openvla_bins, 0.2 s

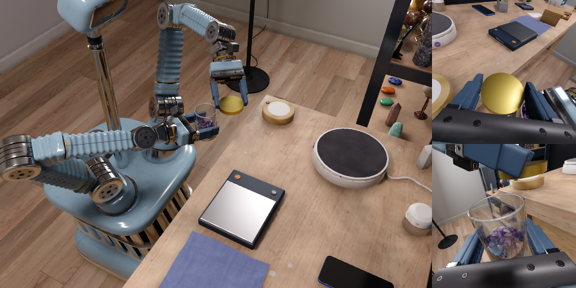R -24 -65 1309, 84 -23 49, 52 60 -61, 70. L 44 -122 1236, 14 95 -27, -99 11 -12, 73. Camera 1743, 1 -71 -70

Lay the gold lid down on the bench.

118 140 97 128 141 142 164 146 157 112 127 124 122 172
